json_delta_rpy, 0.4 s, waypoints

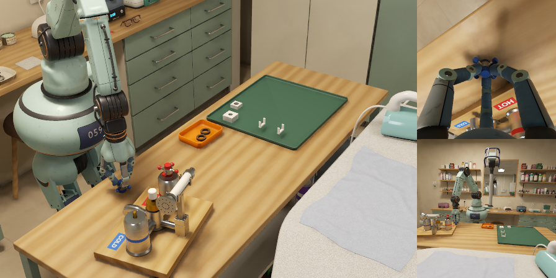R 360 -158 37, 0 0 -100, 85 52 0, 13, tips 0 -18 146, 12 7 146, -11 6 146. Base. Camera 1333 -1034 996, -50 67 -54, 81 59 -2

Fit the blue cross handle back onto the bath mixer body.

{"arm": {"position": {"x": 2.8, "y": -2.3, "z": 23.7}, "rotation": {"roll": -0.3, "pitch": -0.7, "yaw": 0.0}, "grip": 0.00, "thumb": {"thumb_x": 0.0, "thumb_y": 9.7, "thumb_z": -4.5}, "index": {"index_x": -11.7, "index_y": -7.6, "index_z": -6.9}, "middle": {"middle_x": 12.4, "middle_y": -7.1, "middle_z": -7.1}}}
